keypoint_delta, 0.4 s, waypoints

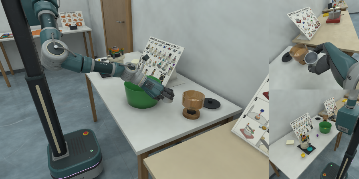R 144 449 767, 63 68 37, 52 -1 -86, 48, tips 15 15 124, 24 77 125, 7 77 125, -10 43 56, -22 42 51. Base. Camera 1333, -2 48 88, 100 4 0

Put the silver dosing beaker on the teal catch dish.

R456446559486504499482505531t501523496i499489498m500489497r500500500l501499501 B500500500
